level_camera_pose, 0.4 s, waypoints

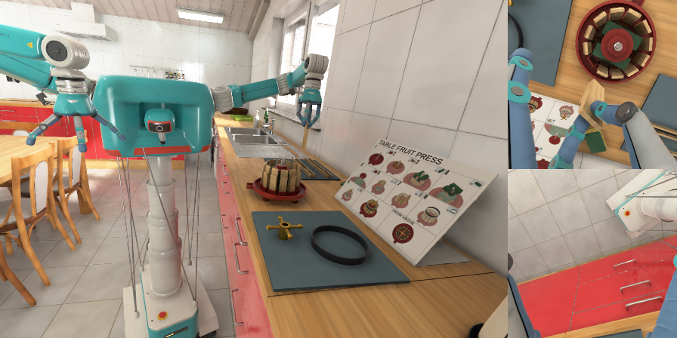R -432 170 597, 0 100 -1, 80 0 59, 126, tips 0 -95 108, 95 0 109, 0 95 109, -93 0 110. L 209 112 905, -4 99 -13, -95 0 33, 2, tips 0 6 123, 77 0 121, 0 -9 123, -77 0 121. Base. Camera 416, 3 32 95, 100 -8 0
R392543399500600499580500559126t500500500i500500500m500500500r500500500 L552528476496599487405500533002t500500500i500500500m500500500r500500500 B500500500

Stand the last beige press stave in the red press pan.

R392543399500600500580500559126r498500498 L550539469493599488413500549000t500483489m500524483
